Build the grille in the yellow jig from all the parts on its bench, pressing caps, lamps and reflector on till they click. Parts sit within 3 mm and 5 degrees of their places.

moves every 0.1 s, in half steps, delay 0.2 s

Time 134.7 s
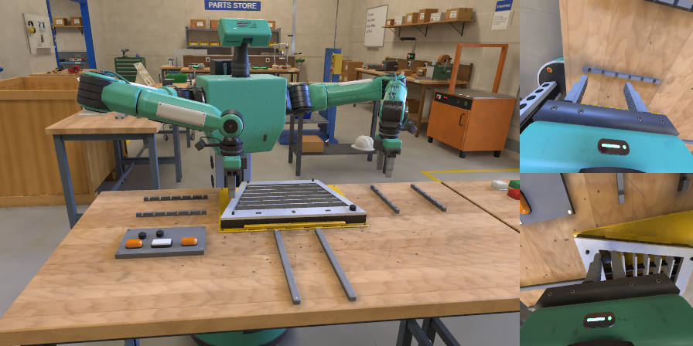C520 R484609500499600500488500599019e397531497 L610609550500600500511500401069e638542639

R581500571e601494486
R581498571e601492493
R581498571e605492499
R583498572e607496504
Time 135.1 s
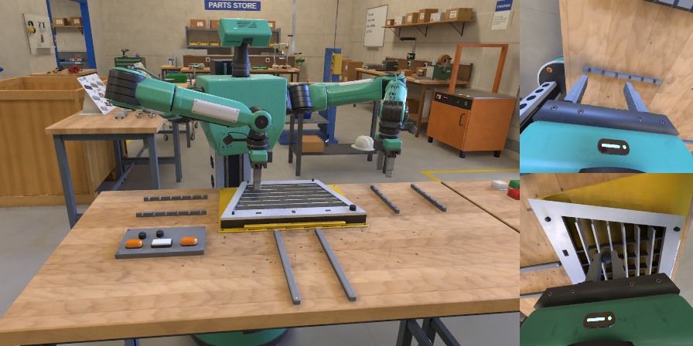C520 R500609514499600500488500599019e413529494 L611609550500600500511500401069e638542639

R580498573e606498510
R578500572e603498518
R581498571
R581498571
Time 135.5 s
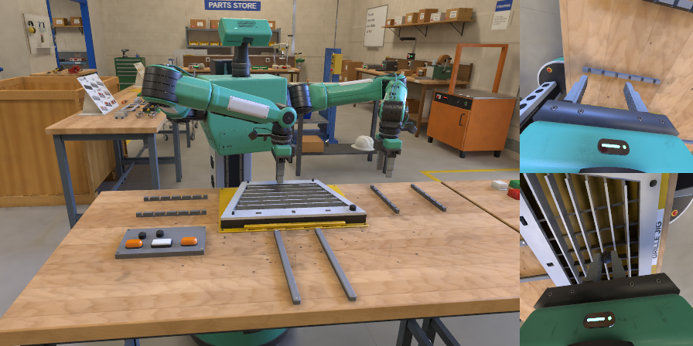C520 R518608529499600500488500599019e437528495 L611609551500600500511500401069e638542639

R579498570
R575498569
R568502561
R547514544
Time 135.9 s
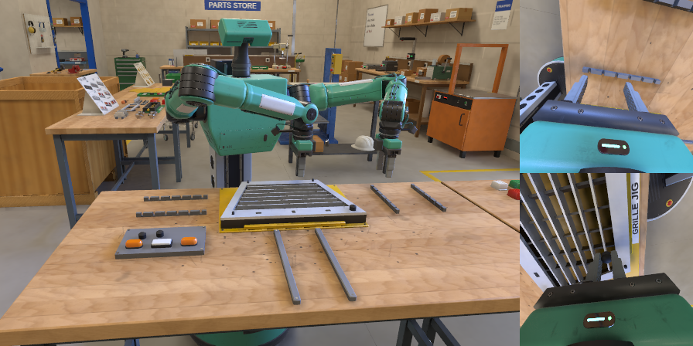C520 R537608545499600500488500599019e460528502 L611609551500600500511500401069e638542639

R523524523
R506518507
hold
hold
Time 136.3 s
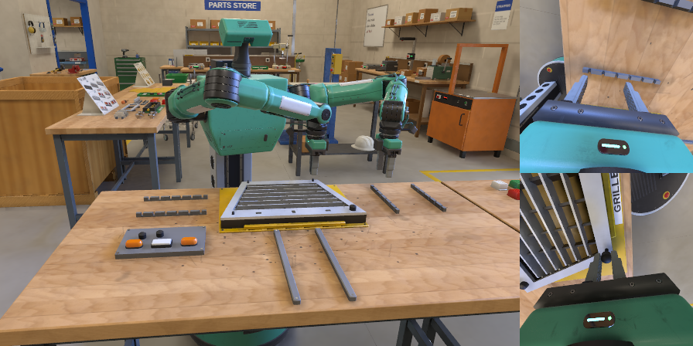C520 R548611554499600500488500599019e473531507 L611609551500600500511500401069e638542639

hold
hold
hold
hold
